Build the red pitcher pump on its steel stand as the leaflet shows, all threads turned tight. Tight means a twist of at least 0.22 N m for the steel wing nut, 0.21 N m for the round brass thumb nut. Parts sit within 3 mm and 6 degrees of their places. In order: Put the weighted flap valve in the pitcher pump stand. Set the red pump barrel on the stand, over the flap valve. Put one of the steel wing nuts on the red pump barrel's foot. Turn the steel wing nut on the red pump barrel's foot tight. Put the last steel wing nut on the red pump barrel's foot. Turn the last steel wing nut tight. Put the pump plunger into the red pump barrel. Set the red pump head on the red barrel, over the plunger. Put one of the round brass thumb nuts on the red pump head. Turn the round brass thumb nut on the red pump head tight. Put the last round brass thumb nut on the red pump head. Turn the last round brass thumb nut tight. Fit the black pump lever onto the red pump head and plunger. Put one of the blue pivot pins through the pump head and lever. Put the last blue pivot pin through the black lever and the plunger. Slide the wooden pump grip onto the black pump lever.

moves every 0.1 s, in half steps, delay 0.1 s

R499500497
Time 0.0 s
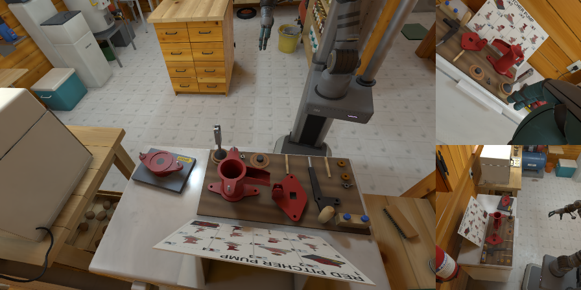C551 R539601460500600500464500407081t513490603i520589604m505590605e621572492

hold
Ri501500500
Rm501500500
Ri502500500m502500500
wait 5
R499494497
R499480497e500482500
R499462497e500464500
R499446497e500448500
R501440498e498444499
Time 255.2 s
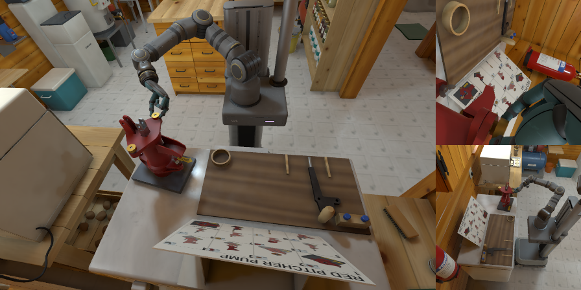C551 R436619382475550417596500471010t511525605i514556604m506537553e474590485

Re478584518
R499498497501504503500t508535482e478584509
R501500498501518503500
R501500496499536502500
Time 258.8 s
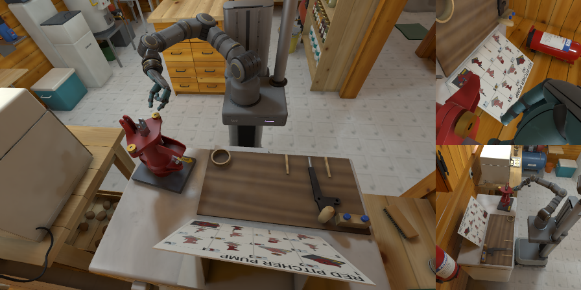C551 R440609381462554425589499455009t513524603i514554604m506536561e476594490

R618486420531536469500
R636496410530540466500t500497500
R644508407527540468500
R643512409525540469500
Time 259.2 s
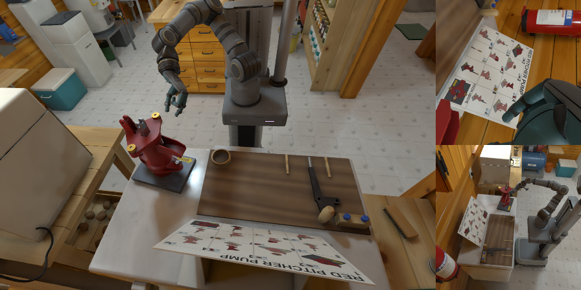C551 R459606369460572443578494437018t512518604i513561605m506536562e484576483

R645516409524538471500
R646520412521536472500
R648524415519534473500
R648530419514532473500
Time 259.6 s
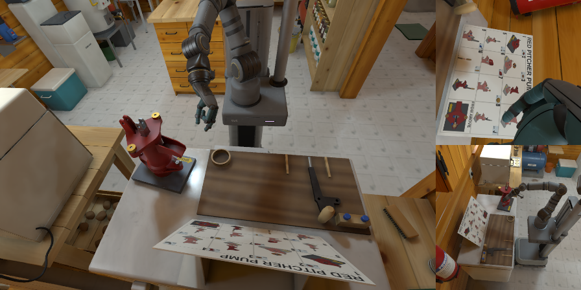C551 R483609354463585463561492421018t513518604i513561605m506536562e498560468

R649534424512530475500
R649538428511530476500
R648540432510528478500
R648546436508528479500
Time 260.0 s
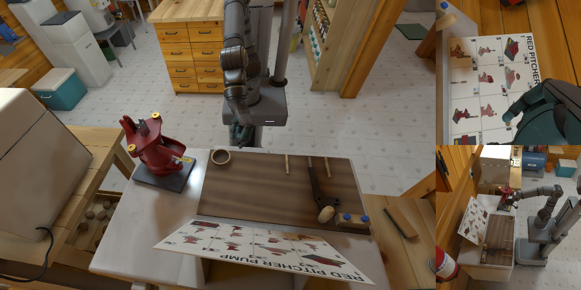C551 R507615342469592476544492411018t513518604i513561605m506536562e511553453

R650552443506528479500
R650560448506528479500
R648564453506528479500
R647568455506528479500
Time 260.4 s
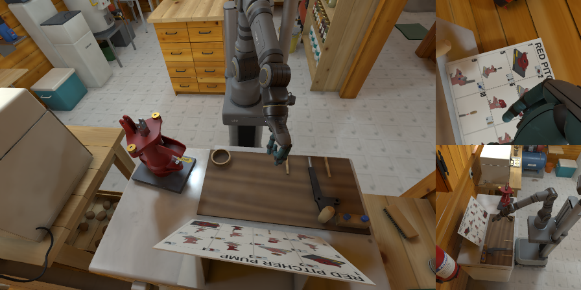C551 R532624333476596485528492404018t513518604i513561605m506536562e519553438

R645570456506528479500
R645574463506530479500
R642578470506530479500e584548425
R637586477508532479500e591556434
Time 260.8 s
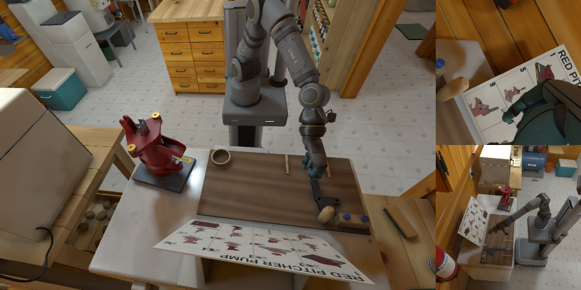C551 R557636326485599493512494401018t513518604i513561605m506536562e529558423

R629594482508530479500
R612606487506528483500
R593610490504524484500
R570596495502518488500
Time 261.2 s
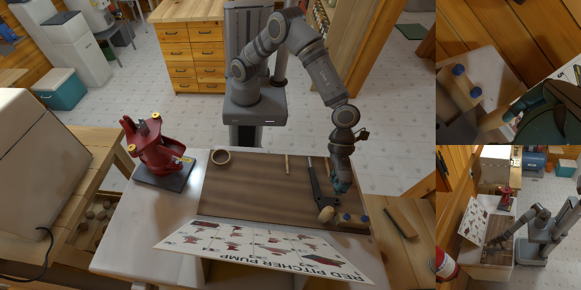C551 R579653324495600499494499400018t513518604i513561605m506536562e544568412

R549572495501512492500
R527542497502508494500
hold
hold
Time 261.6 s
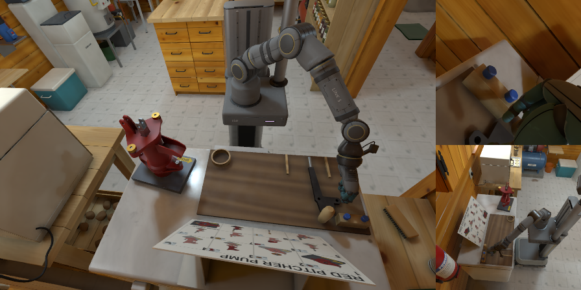C551 R587664323499600501487500401018t513518604i513561605m506536562e552578407

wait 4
R496498500
hold
hold
hold
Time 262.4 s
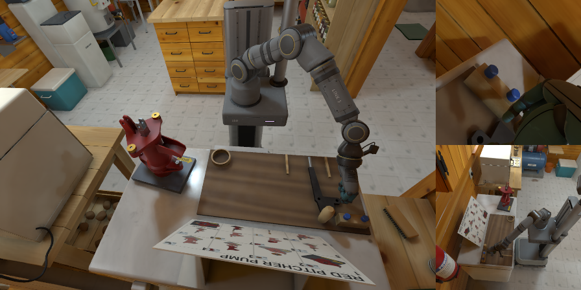C551 R587665323500600501486501401018t513518604i513561605m506536562e553578407

hold
R496516500498500499500
R496534500
R496548500
R496552499
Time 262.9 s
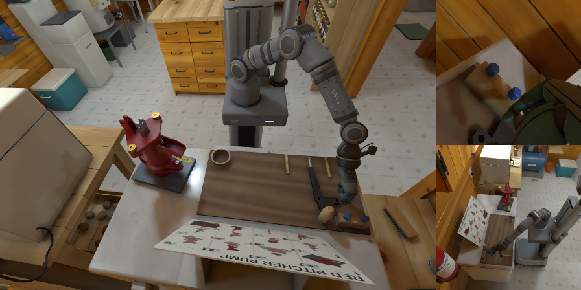C551 R587667323500600500486500401018t513518604i513561605m506536562e553579407

R498544499
R497534501
R497520501
hold
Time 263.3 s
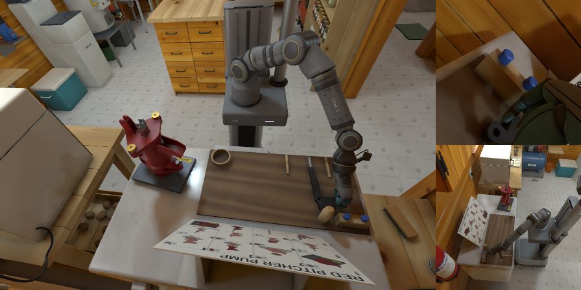C551 R587674323500600500486500401018t513518604i513561605m506536562e556583406

R498502499
hold
hold
Rt500504500i500495500
hold
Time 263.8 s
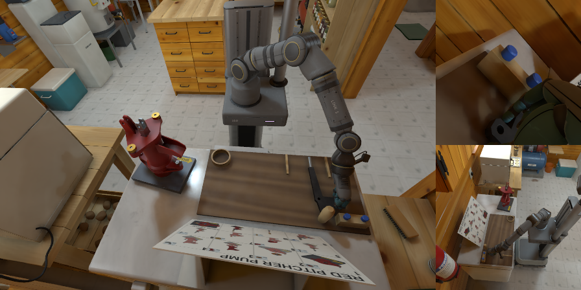C551 R587676323500600500486500401018t513518604i513561605m506536562e556583405

Rt500504500i500495500
Rt500504500i500495500
Ri500495500
Rt500501500i500499500
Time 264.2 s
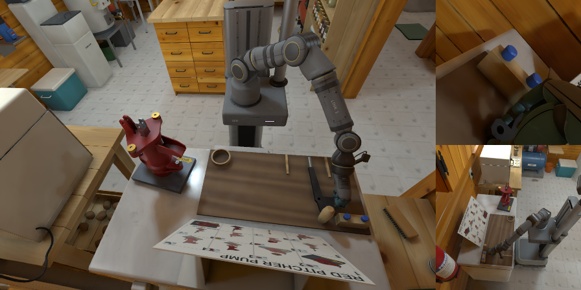C551 R587676323500600500486500401011t513522604i513555605m506536562e556583405

Rt501514496i502485495m500500499
Rt503530487i506470485m500500497
Rt506540478i509462475
Rm500500497
R496488500t506540477i509462475m500500497
R491468501
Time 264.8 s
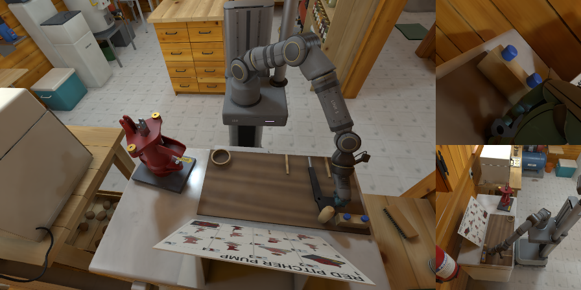C551 R587676323500600500486500401007t513525604i513552605m506537559e556583405

R484448503m500500497
R473436503
R462434505
R451438505t505539477m500500498
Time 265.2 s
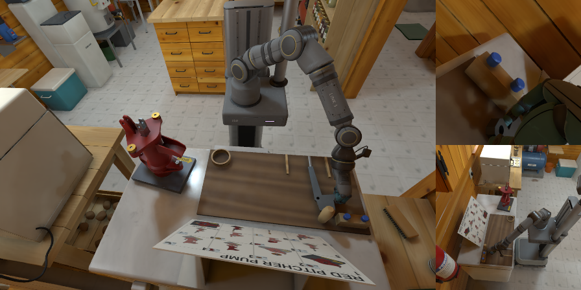C551 R584668323500600500486500401007t513525604i513553605m506537555e554579407

R443448509
R435458508
R439458509m500501499
R451448505
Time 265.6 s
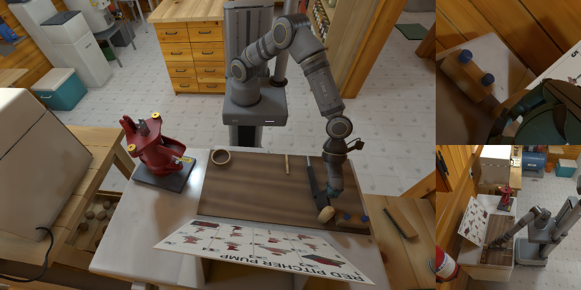C551 R575660325501600500486500401007t512525604i513553605m506537554e547572410

R463438507500494500500
R469432514500488500500
R456436531502470501500
R432450551502448501500
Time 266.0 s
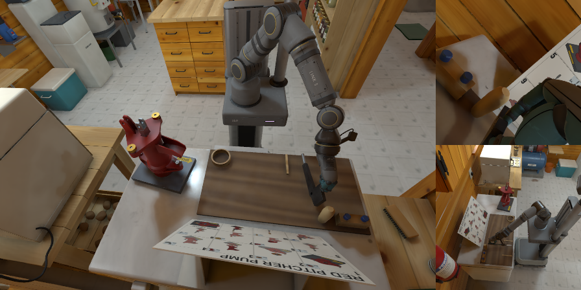C551 R569651326501600499490499400007t512525604i513552605m506538553e541566414

R416464564502432501500
R415472562500432500500
R425478553499436502500
R432480545499438502500
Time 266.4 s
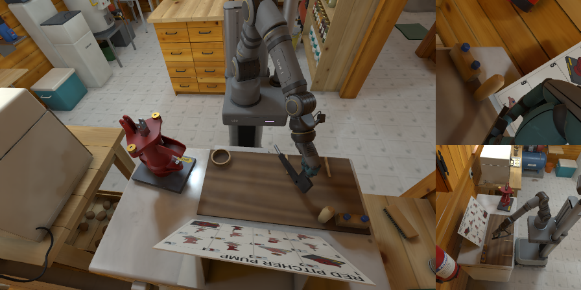C551 R556645336501600500525500403007t512525604i513552605m506538553e525558422

R430482544500436500500
R428480543500432500500
R422478548501424498500
R417474550501414498500e466500517
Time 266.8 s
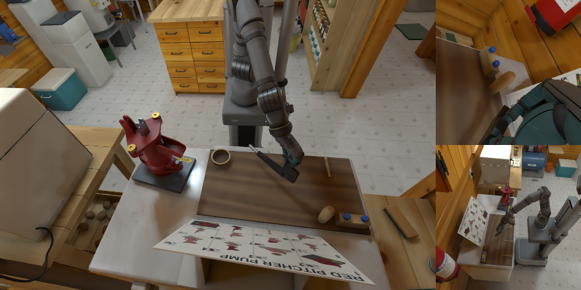C551 R544643343499600500558501419007t512525604i513552605m506538553e514555428

R413474555501408498500
R413476555501404498500
R417482554501402498500
R423488552503402499500
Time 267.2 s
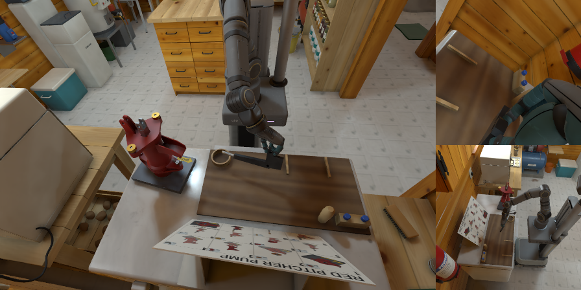C551 R530639352499600499591500458007t512525604i513552605m506538553e508555430

R430494550503402499500
R438498545502402501500
R445502539502402501500
R451506533502402501500
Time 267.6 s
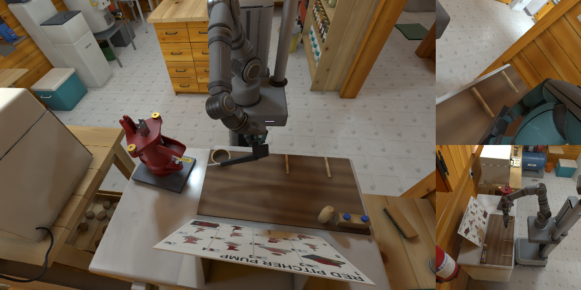C551 R519639360500600499599500513007t512525604i513552605m506538553e499559426

R457510524502402501500t508539476
R464512516502402501500e466538453
R469512508502404501500e472540451
R475512499501404503500
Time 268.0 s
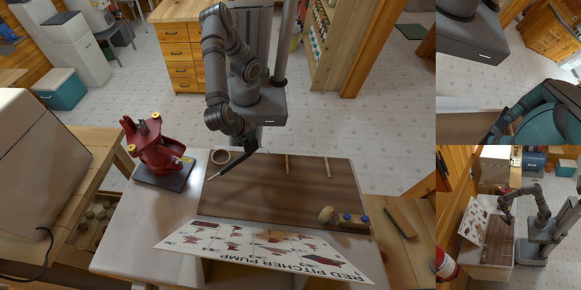C551 R513641364500600499577500564007t515525604i513552605m506538553e493564419

R480512490499406502500t503539477
R485512484499410502500
R490516481500422500500
R493524480500442500500
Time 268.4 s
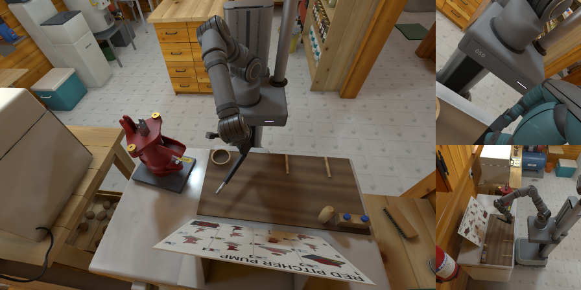C551 R509643363500600500534500594007t518525604i513552605m506538553e491570411

R496524483499464502500
R495516490t500539477
hold
hold
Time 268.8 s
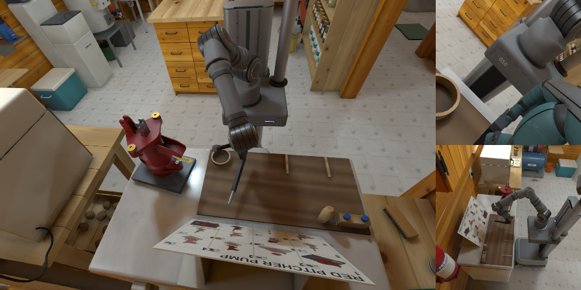C551 R508647360500600500513500599007t518525604i513552605m506538553e491574406

hold
Rt500539477
hold
R500498500498500499500
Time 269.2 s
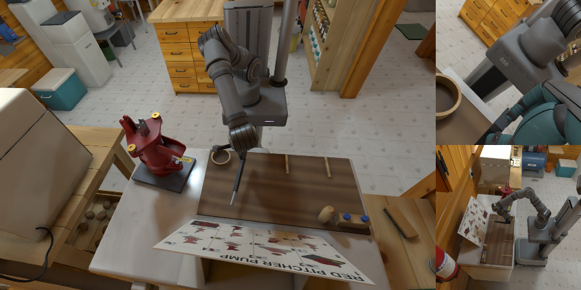C551 R508647360500600500513500599007t516525604i513553605m506538553e491574405

R502498501
hold
hold
hold
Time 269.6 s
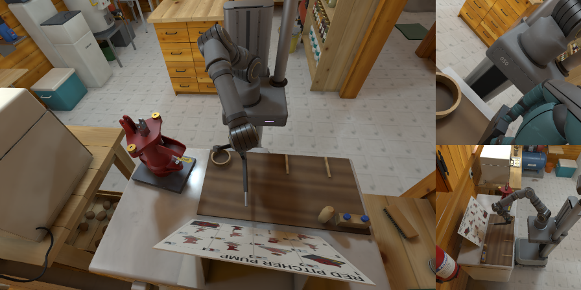C551 R509648360500600500513500599007t510525604i513553605m506538553e491574406

R504516500
R513536500
R524552498
R533554497t512538478
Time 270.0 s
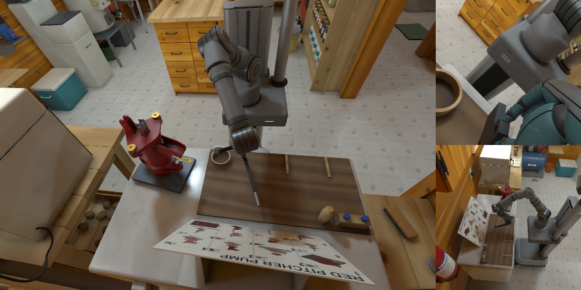C551 R510651360500600500513500599006t505526603i513552605m506538553e491575405

R540548496
R547540494t515537478
R554528493
R563522492
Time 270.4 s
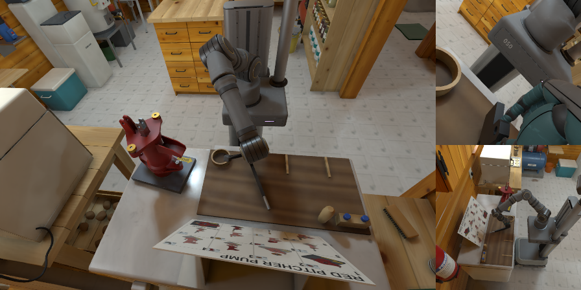C551 R517660359500600500513500599006t505526603i514552605m506538553e492579400

R566522491t514538478
R567526491
R562540489
R556554487t511536479
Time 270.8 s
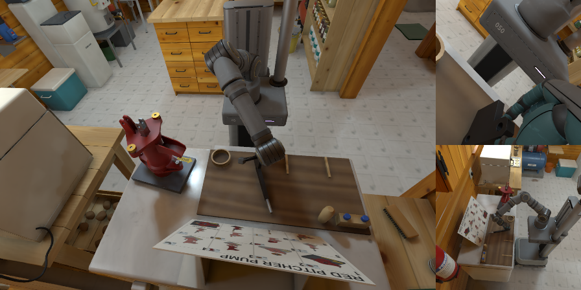C551 R528662359500600500513500599006t507528603i514554605m506538553e496582396

R542566486
R528568489
R518548496
R509536499
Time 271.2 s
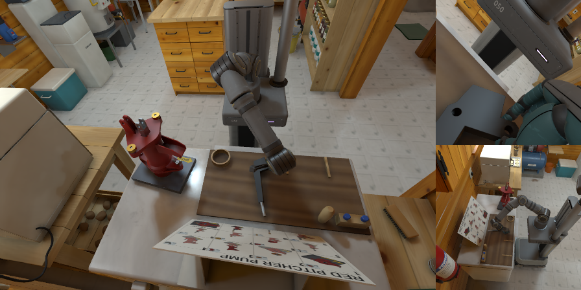C551 R535672357500600500513500599006t506527603i513554605m506538553e500588391

R503524499
R500514500
hold
hold
